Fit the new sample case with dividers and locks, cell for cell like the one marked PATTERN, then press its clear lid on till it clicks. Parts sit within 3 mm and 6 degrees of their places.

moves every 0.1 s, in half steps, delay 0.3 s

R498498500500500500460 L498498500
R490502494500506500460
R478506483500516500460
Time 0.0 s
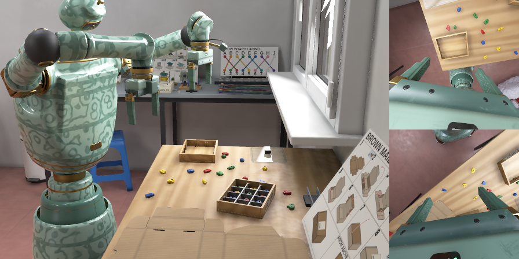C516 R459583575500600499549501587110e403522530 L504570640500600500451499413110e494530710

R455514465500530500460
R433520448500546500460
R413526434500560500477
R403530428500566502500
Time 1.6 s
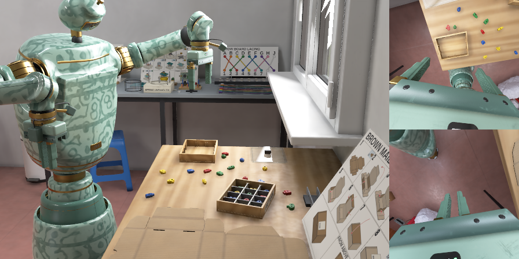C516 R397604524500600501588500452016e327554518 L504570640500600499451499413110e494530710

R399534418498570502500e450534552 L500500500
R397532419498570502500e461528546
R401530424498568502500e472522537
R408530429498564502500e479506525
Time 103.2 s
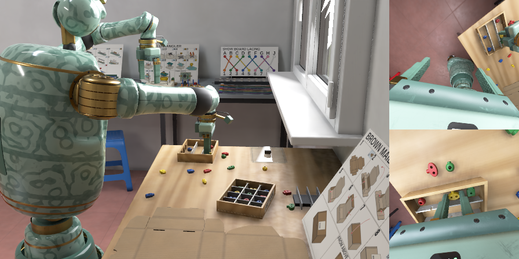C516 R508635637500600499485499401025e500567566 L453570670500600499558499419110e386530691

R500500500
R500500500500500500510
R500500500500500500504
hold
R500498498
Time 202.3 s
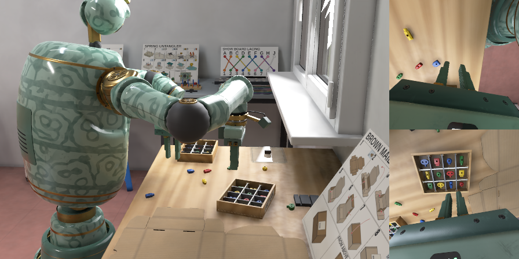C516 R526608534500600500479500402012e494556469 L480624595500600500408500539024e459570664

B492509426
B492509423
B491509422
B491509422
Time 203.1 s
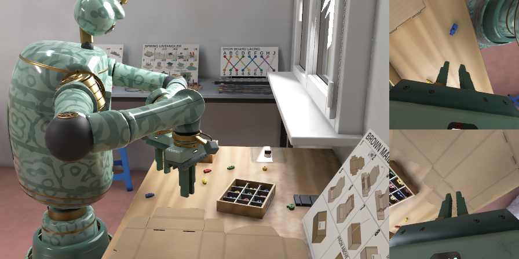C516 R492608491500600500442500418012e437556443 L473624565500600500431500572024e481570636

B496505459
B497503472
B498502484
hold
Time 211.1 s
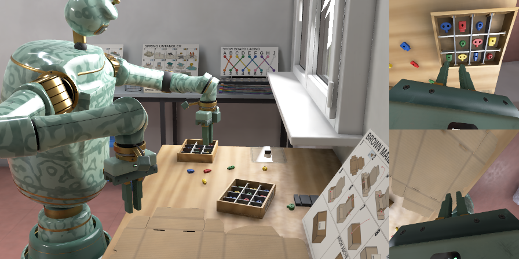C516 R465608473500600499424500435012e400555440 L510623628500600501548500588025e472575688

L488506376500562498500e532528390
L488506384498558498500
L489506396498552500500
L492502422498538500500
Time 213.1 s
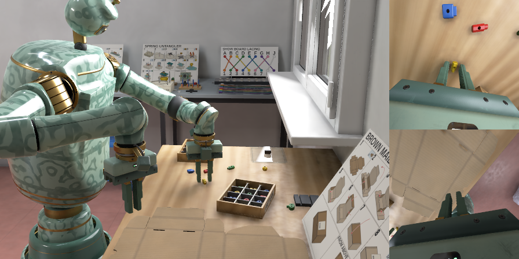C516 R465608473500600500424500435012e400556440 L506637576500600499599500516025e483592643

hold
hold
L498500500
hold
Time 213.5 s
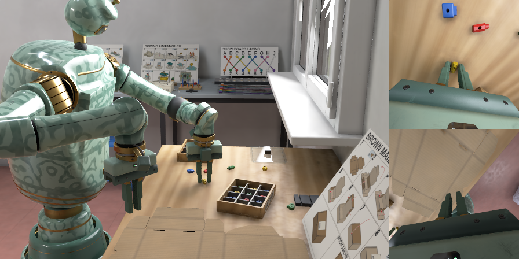C516 R465608473500600500424500435012e400556440 L506637576500600499599500516011e483592643

L498500500500500500497
L500500502500500500507
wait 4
L498482500
L498462502
L497440513500492500500
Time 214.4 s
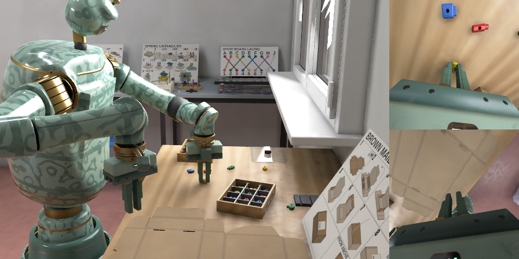C516 R465608473500600500424500434012e400556440 L506637576500600499599501516012e483592643

L495432532500478500500
L491454568500454502500e507462568
L486482600500434502500e489478597
L484498617500424502500
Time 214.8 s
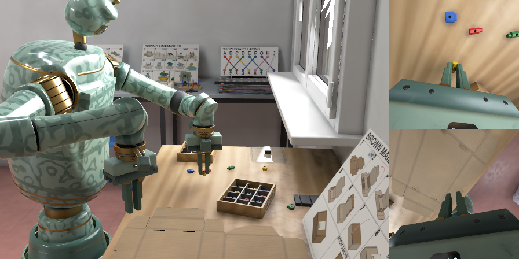C516 R465608473500600500424500434012e400556440 L506628578500600499598500520012e486587645

L482502619500420502500
L482504617500420502500
L484504617500422502500
L484502608500428502500
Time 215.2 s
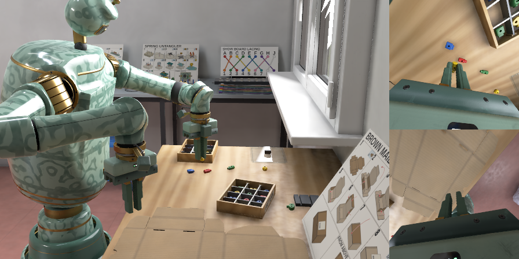C516 R465608473500600500424500434012e400556440 L503624598500600499578500563012e484581664

L485502598500434502500
L489510568500452502500
L493516543500472500500
L498512519502488500500
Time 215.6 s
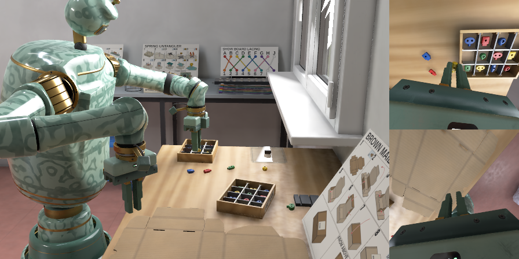C516 R465608473500600500424500435012e400556440 L499625621500600499534501594012e473576686

hold
hold
L498500500500500500500
hold
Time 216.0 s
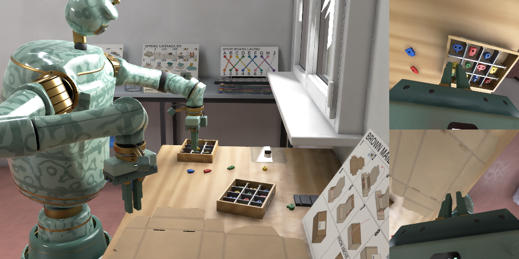C516 R465608473500600500424500435012e400556440 L498627629500600499516501599012e466575694

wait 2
L500506498
L498514498
L498526500
L500534500
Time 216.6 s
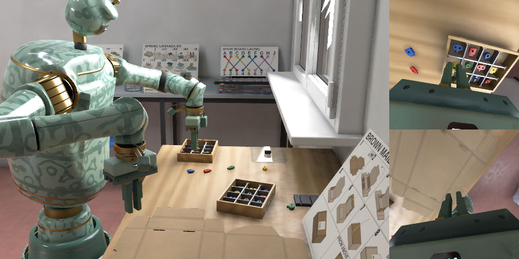C516 R465608473500600500424500434012e400556440 L498627629500600499516501599012e466575694

L500534500
L500524500
L498512500
hold
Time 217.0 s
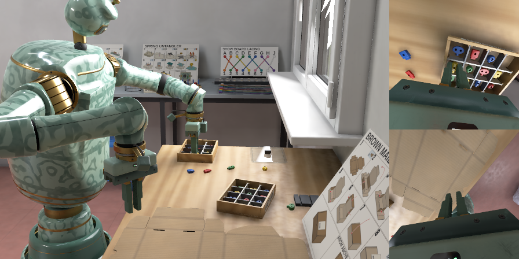C516 R465608473500600500424500434012e400556440 L498633629500600499516501599012e465578693

hold
hold
L500500500500500500510
L500500500500500500503
hold
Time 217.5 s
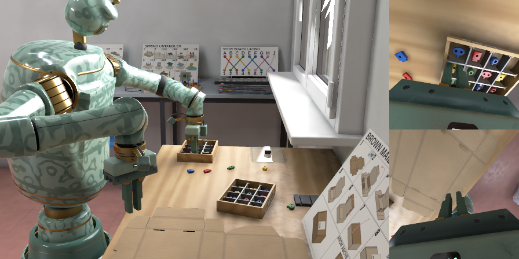C516 R465608473500600500424500435012e400556440 L498635629500600499516501599012e465579693

hold
hold
hold
hold
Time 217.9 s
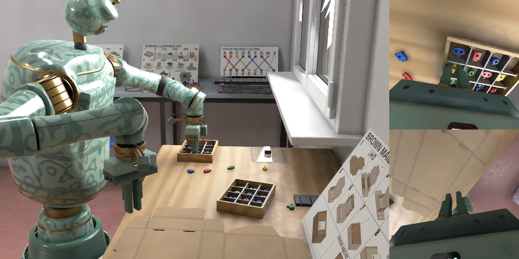C516 R465608473500600500424500434012e400556440 L498636629500600499516501599015e465579693

hold
hold
hold
hold
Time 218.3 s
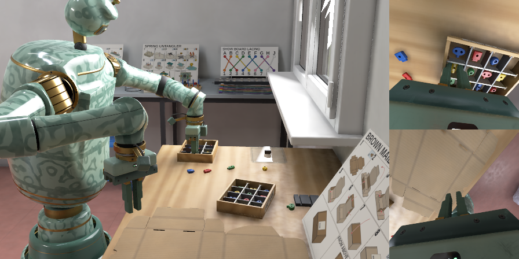C516 R465608473500600500424500434012e400556440 L498636629500600499516501599015e465579693

hold
hold
L498496500
L498484500
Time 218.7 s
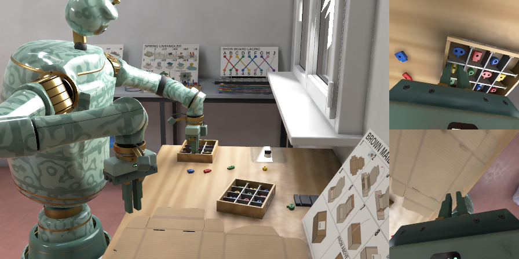C516 R465608473500600500424500435012e400556440 L498635629500600499516501599015e465579693

L500466500
L503444497500498500500
L510432491500492500500
L542454468500474500500
L575486444500454502510
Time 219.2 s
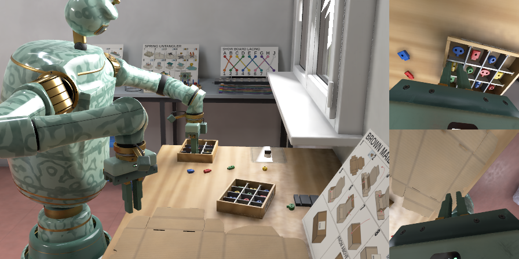C516 R465608473500600500424500435012e400556440 L498632629501600499516501599015e465578694

L593506430500444502500
L593510430500444500500
L587510433502446498500
L577508441502452498500
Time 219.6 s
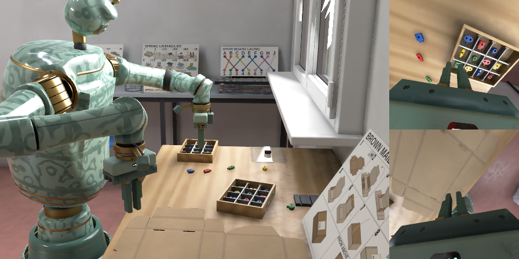C516 R464608473500600499424500435012e400556440 L507623623500600499497501600025e474573687

L558506456500464498500
L539504473500476498500
L518504488500488498500
hold
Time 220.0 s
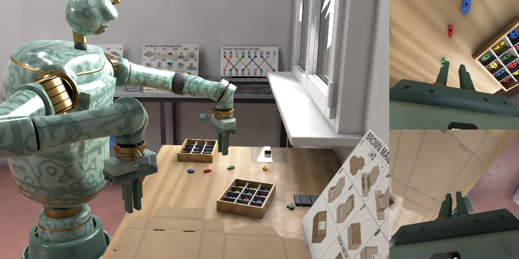C516 R465608473500600499424500434012e400556440 L525625609499600500460499592025e485573668

L500500500
hold
hold
L500512500500496500500
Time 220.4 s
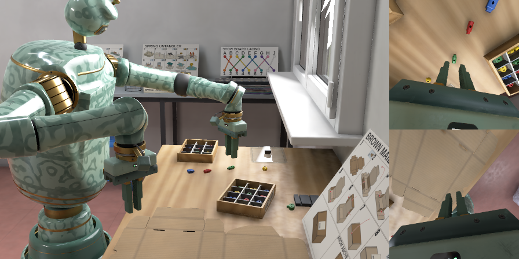C516 R465608473500600499424500434012e400556440 L530626605500600500450500587025e487572663

L500524500500492500500
L500538502500490500500e493530495
L500544502500490500500e491532496
L498540500500492500500
L498528500
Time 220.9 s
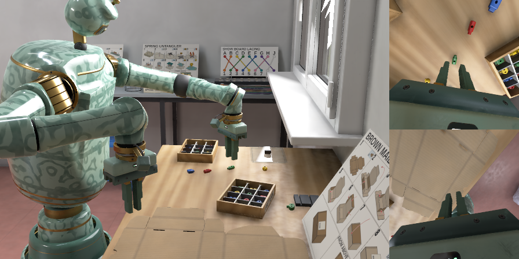C516 R465608473500600500424500435012e400556440 L530628605500600500448500585025e487574663

L500514500
hold
hold
L498498500500500498485
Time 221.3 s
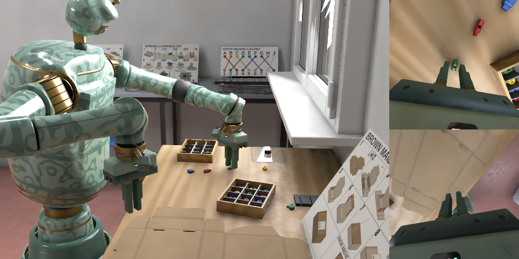C516 R465608473500600500424500435012e400556440 L530637606500600500443500582025e486579662

hold
hold
hold
hold
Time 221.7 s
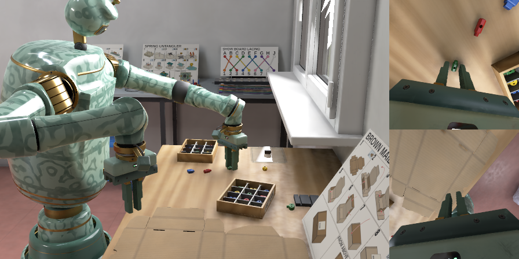C516 R465608473500600500424500435012e400556440 L531637606500600500443500582016e485580662

L500500500500500500497
L500500500500500500507
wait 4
L498482500
L498462500
L495440507500492500500
L488432517500480502500
